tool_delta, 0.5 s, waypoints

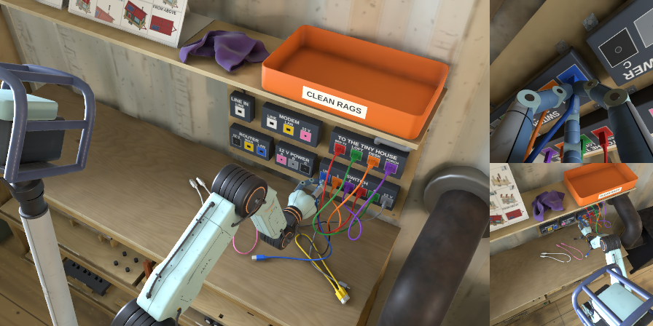R 236 1158 1089, 59 2 81, -28 -93 22, 1, tips 0 -6 146, 10 4 147, -7 6 146. Base. Camera 1298, 0 70 72, 100 0 0

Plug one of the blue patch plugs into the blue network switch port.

R498500498501499500499t500489500i504503498m494502499 B500500500
